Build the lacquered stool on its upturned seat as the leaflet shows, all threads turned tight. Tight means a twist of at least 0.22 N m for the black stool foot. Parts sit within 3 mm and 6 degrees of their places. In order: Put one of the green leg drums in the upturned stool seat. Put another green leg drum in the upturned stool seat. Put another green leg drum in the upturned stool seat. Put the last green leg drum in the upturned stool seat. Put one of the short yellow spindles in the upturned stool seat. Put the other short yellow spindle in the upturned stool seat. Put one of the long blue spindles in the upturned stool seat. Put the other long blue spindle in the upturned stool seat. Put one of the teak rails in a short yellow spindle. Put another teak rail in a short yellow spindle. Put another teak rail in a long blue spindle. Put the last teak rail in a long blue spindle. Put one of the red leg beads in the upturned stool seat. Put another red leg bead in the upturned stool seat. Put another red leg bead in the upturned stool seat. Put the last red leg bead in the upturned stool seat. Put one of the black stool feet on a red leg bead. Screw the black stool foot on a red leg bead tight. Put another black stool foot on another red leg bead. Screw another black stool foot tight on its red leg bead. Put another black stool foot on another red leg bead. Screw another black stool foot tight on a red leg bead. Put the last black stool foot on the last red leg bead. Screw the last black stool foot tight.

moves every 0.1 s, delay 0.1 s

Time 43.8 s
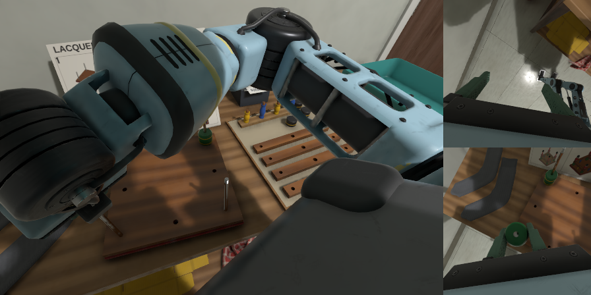C547 R445576290459586530560500580040e520532330 L366579179500600500579500562110e402556119 E461547

hold
R500500500
hold
R500502500
R500513500
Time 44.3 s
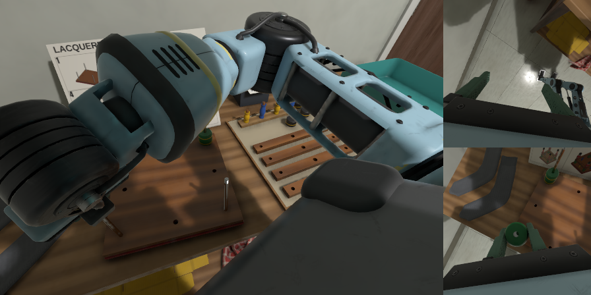C547 R445577290459586530560500580040e520533331 L366579179500600500579500562110e402556119 E461547

R500526500
R500535500
R500537500
R500537500e500520500
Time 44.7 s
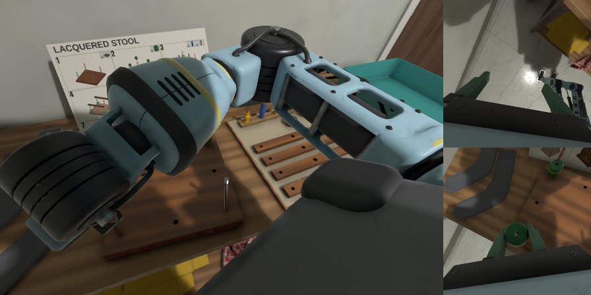C547 R445586290459586530560500580040e520538331 L366579179500600500579500562110e402556119 E461547

R500536500e499516499
R500530500e499514499
R500524500e500515499
R500515500
